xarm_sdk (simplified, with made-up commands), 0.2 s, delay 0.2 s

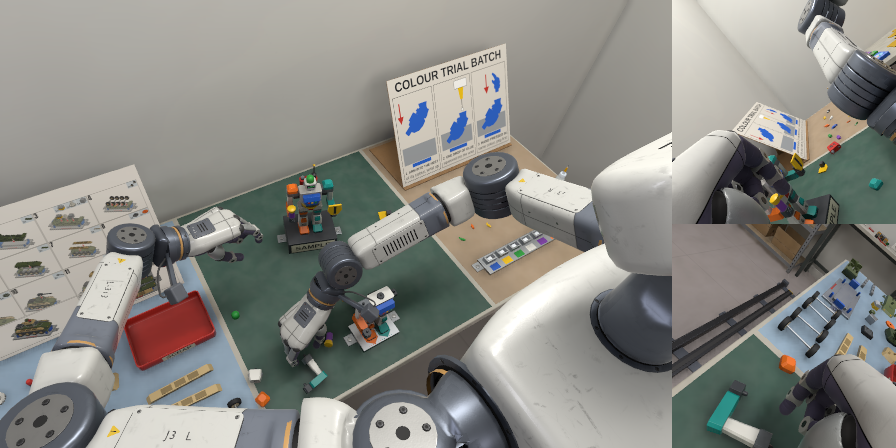R 368 169 51, -7 0 -100, -22 98 1, 25, tips 15 19 124, 15 75 125, 6 43 74, -10 40 66, -22 39 60. L 543 205 232, 5 -50 -87, -8 86 -50, 20, tips 15 -22 125, 15 -72 125, 6 -43 74, -10 -40 66, -21 -39 60. Base. Camera 40 340 960, 51 -34 -79, -50 -87 5
right.set_servo_cartesian([367.6, 169.2, 51.2, 179.3, -4.1, -167.5])
right.set_gripper_position(224)
right.move_thumb(14.6, 19.0, 124.1)
right.move_index(15.1, 75.4, 125.3)
right.move_middle(6.2, 43.2, 73.9)
right.move_ring(-10.1, 40.1, 65.8)
right.move_little(-21.8, 38.7, 59.9)
left.set_servo_cartesian([542.9, 204.6, 232.4, -150.1, 0.1, -174.4])
left.set_gripper_position(178)
left.move_thumb(15.1, -22.2, 124.5)
left.move_index(14.9, -71.5, 125.3)
left.move_middle(6.2, -43.0, 73.6)
left.move_ring(-9.8, -40.2, 66.2)
left.move_little(-20.9, -39.1, 60.0)
base.move(0.0, 0.0, 0.0)

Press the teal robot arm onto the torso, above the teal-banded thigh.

right.set_servo_cartesian([368.6, 168.3, 41.1, 179.3, -4.1, -167.5])
right.set_gripper_position(183)
right.move_thumb(14.6, 24.0, 124.1)
right.move_index(15.1, 70.4, 125.3)
right.move_middle(6.2, 43.2, 74.0)
right.move_ring(-10.2, 40.3, 65.6)
right.move_little(-21.3, 38.8, 59.4)
left.move_thumb(15.3, -21.5, 124.4)
left.move_index(15.3, -71.4, 125.7)
left.move_middle(6.1, -43.1, 73.9)
left.move_ring(-9.9, -40.5, 65.9)
left.move_little(-21.6, -39.2, 59.6)
base.move(-0.1, 0.1, 0.0)
